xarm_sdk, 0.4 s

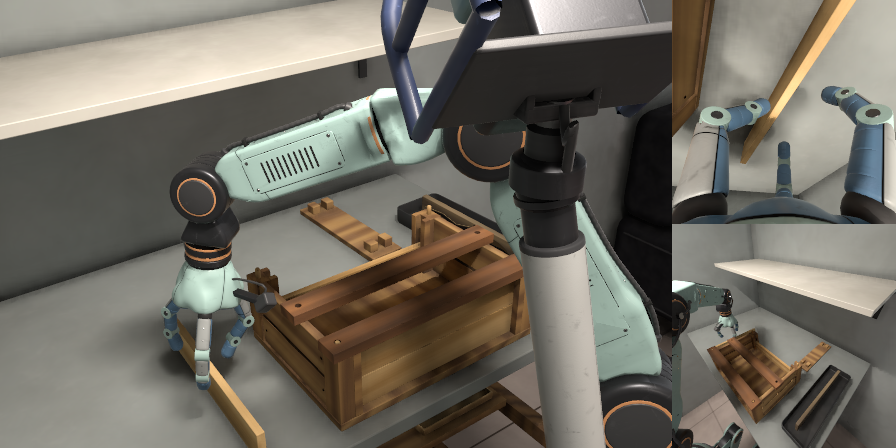R 441 284 80, 4 12 -99, 22 97 13, 75, tips 0 -27 146, 47 28 147, -47 27 147. Base. Camera -233 678 687, 63 -61 -48, -71 -70 -4
arm.set_servo_cartesian([441.2, 284.1, 80.2, 172.6, 0.7, 167.3])
arm.set_gripper_position(446)
arm.move_thumb(0.0, -26.5, 146.3)
arm.move_index(47.1, 27.5, 147.0)
arm.move_middle(-47.4, 27.4, 146.5)
base.move(0.0, 0.0, 0.0)

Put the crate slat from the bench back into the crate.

arm.set_servo_cartesian([442.3, 284.4, 74.8, 172.2, 0.6, 167.5])
arm.set_gripper_position(447)
arm.move_thumb(0.0, -26.7, 146.3)
arm.move_index(47.2, 27.7, 146.7)
arm.move_middle(-47.1, 27.2, 146.5)
base.move(-0.2, 0.0, 0.0)
